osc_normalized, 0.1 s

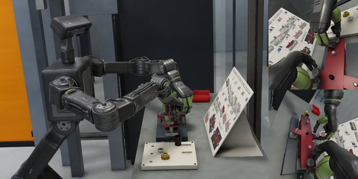R 489 -118 89, 1 0 -100, 48 88 0, 25, tips 15 27 124, 24 68 126, 6 66 125, -10 40 60, -22 41 54. L 538 8 89, 0 2 -100, -67 75 2, 24, tips 15 -28 123, 24 -67 125, 6 -66 125, -9 -41 59, -22 -40 54. Base. Camera 525 -1689 703, -12 95 -28, 99 10 -7

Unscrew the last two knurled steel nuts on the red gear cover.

[0.002, 0.000, -0.001, -0.003, 0.001, -0.260, 0.46, 0.000, 0.000, 0.000, 0.000, 0.000, 0.000, 0.000, 0.000, 0.000, 0.000, 0.000, 0.000, 0.000, 0.000, 0.000, 0.000, 0.000, 0.000, 0.005, 0.004, -0.258, 0.43, 0.000, 0.000, 0.000, -0.006, -0.008, 0.000, 0.000, 0.000, 0.000, 0.000, 0.000, 0.011, 0.000, 0.000, 0.000, 0.000, 0.000, 0.000]
